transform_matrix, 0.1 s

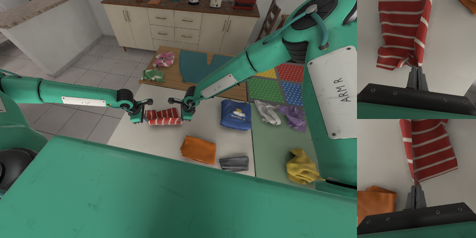R 494 74 898, 0 22 -98, 97 25 6, 2. L 438 279 898, 11 -19 -98, -96 -26 -6, 2. Base. Head 12 58. Camera 123 17 1501, 51 11 -85, 21 -98 0
right matrix: -0.260 0.965 0.001 0.494 0.942 0.254 0.219 0.074 0.211 0.058 -0.976 0.898; gripper: 0.002
left matrix: 0.243 -0.964 0.108 0.438 -0.946 -0.260 -0.191 0.279 0.212 -0.055 -0.976 0.898; gripper: 0.002
base: 0.000 0.000 0.000
head: 0.208 1.013

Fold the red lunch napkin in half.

right matrix: -0.260 0.966 0.000 0.484 0.942 0.254 0.218 0.072 0.210 0.056 -0.976 0.892; gripper: 0.000
left matrix: 0.244 -0.964 0.106 0.428 -0.946 -0.261 -0.191 0.277 0.212 -0.054 -0.976 0.891; gripper: 0.000
